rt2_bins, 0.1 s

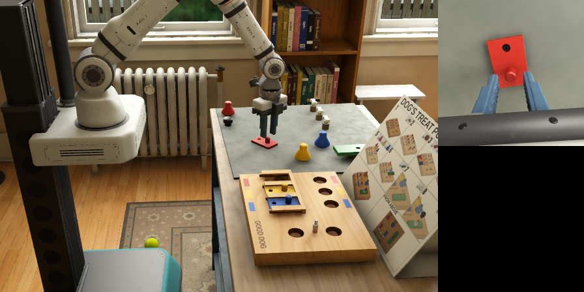R 559 53 54, -1 0 -100, 79 61 -1, 32. Base. Camera 364 -1428 751, 2 89 -45, 100 -2 0

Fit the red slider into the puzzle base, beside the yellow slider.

0 128 128 124 128 128 128 181 128 128 128
